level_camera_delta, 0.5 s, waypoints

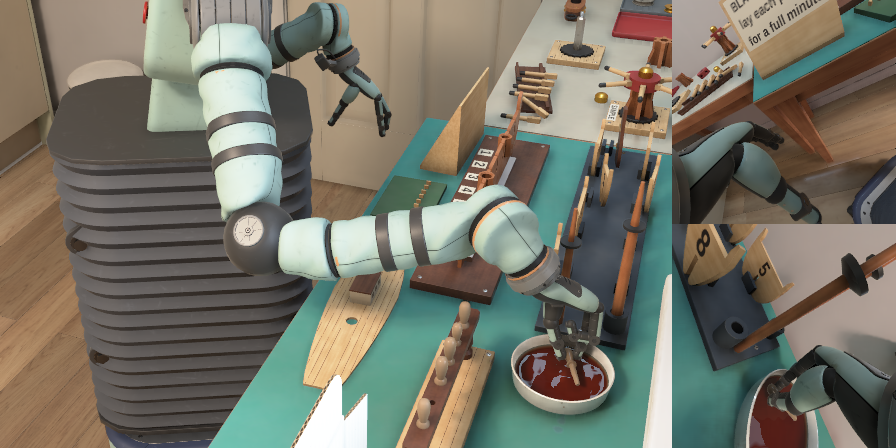R 279 740 848, 2 98 -17, 100 -2 -3, 0, tips 12 30 105, 14 49 106, 6 37 59. L 32 784 1550, -22 96 -16, -97 -22 0, 81, tips 13 10 103, 18 -89 104, 3 -90 105. Base. Camera 764, -1 54 84, 100 1 0

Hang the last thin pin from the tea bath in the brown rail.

R469403455530541458499t501507498i501494498m500500500 L500500500500500500500 B500500500
